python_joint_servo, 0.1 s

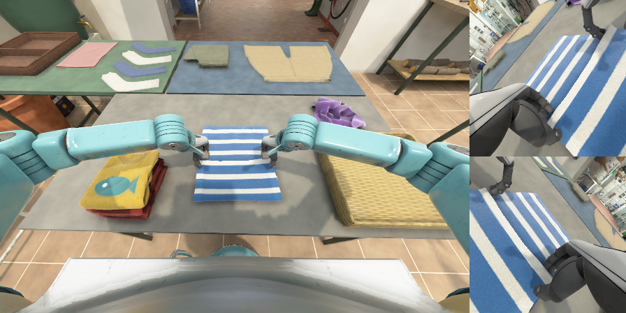R joints 68 40 -80 114 43 -77 60, 458 -124 841, -20 -5 -98, 95 24 -20, 35, tips 15 22 125, 21 72 125, 4 72 125. L joints 75 40 -88 114 45 -74 65, 457 122 841, -20 5 -98, -95 23 21, 35, tips 15 -22 124, 21 -72 125, 4 -72 125. Torso joints 287. Base. Head 0 56. Camera 147 0 1330, 56 0 -83, 0 -100 0
right.servo_j([1.190, 0.691, -1.402, 1.983, 0.756, -1.342, 1.055])
right.gripper.move(0.035)
right.move_thumb(0.015, 0.022, 0.125)
right.move_index(0.021, 0.072, 0.125)
right.move_middle(0.004, 0.072, 0.125)
left.servo_j([1.302, 0.693, -1.536, 1.985, 0.791, -1.289, 1.135])
left.gripper.move(0.035)
left.move_thumb(0.015, -0.022, 0.124)
left.move_index(0.021, -0.072, 0.125)
left.move_middle(0.004, -0.072, 0.125)
torso.move(0.287)
base.move(0.000, 0.000, 0.000)
head.move(0.001, 0.979)

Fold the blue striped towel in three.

right.servo_j([1.162, 0.710, -1.405, 2.000, 0.653, -1.288, 1.082])
right.move_index(0.021, 0.072, 0.126)
right.move_middle(0.005, 0.072, 0.125)
left.servo_j([1.272, 0.715, -1.539, 2.006, 0.675, -1.243, 1.170])
left.move_middle(0.005, -0.072, 0.126)
head.move(0.003, 0.977)
